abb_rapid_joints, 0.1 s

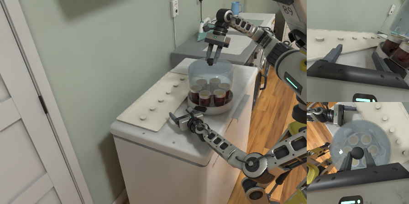R joints 121 105 -86 124 -71 98 -12, 302 -389 1095, 34 25 -91, 60 -80 0, 35. L joints 48 -3 -78 65 -20 2 -114, 477 -261 897, 36 -93 -9, -93 -37 0, 90. Torso joints 401. Base. Camera 566 759 1619, 3 -84 -54, -99 3 -10
T_ROB_R: MoveAbsJ [121.1,104.6,-86.3,123.5,-70.5,98.0,-12.2], vmax, fine, tool0;
T_ROB_R: g_MoveTo 34.7;
T_ROB_L: MoveAbsJ [48.1,-3.1,-78.0,65.5,-19.8,2.3,-113.9], vmax, fine, tool0;
T_ROB_L: g_MoveTo 90.1;
Set_torso [400.9];
Set_base [0.0,0.0,0.0];

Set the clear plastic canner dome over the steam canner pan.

T_ROB_R: MoveAbsJ [121.0,105.0,-86.4,123.7,-70.5,97.7,-12.3], vmax, fine, tool0;
T_ROB_R: g_MoveTo 23.9;
T_ROB_L: MoveAbsJ [48.1,-3.0,-78.0,65.6,-19.8,2.3,-114.0], vmax, fine, tool0;
